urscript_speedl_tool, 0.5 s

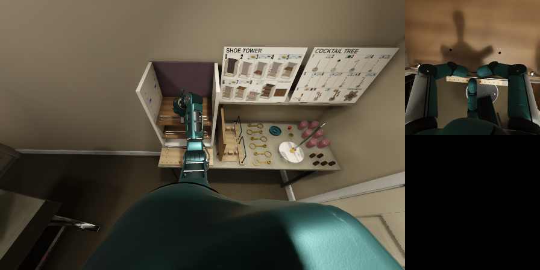R -115 617 556, -7 96 28, 87 20 -45, 21, tips 0 -18 136, 16 9 136, -16 9 137. Base. Head -23 56. Camera 931, 0 83 56, 100 0 0

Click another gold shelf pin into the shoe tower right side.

speedl(in_tool([0.005, -0.006, -0.071, 0.00, 0.00, 0.00]), a=5)
rq_move(220)
set_thumb([0.000, 0.000, 0.000])
set_index([0.000, 0.000, 0.000])
set_middle([0.000, 0.000, 0.000])
set_base([0.000, 0.000, 0.000])
set_head([0.00, 0.00])
